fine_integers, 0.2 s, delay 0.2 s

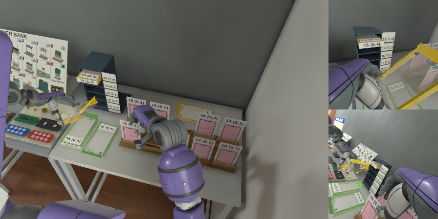R 459 -143 248, 19 35 -92, 76 54 36, 24, tips 15 28 124, 24 66 126, 6 66 125, -10 40 66. L 517 159 158, -10 -58 -81, -99 13 3, 91, tips 15 9 124, 21 -97 126, 4 -97 126, -13 -97 122. Base. Camera -6 -326 857, 68 13 -72, 23 -97 5
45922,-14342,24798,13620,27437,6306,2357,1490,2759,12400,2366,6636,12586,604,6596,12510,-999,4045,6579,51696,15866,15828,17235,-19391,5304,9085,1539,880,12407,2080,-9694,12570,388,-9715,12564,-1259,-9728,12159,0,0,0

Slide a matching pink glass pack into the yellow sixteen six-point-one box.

52125,-24375,23356,18930,24694,2233,2420,1486,2655,12401,2365,6586,12507,606,6591,12512,-1004,4113,6508,53165,14381,14414,17388,-18464,6562,7581,1447,-2927,12710,2069,-7366,12685,411,-8333,12486,-1235,-9019,12206,17,-3,-3
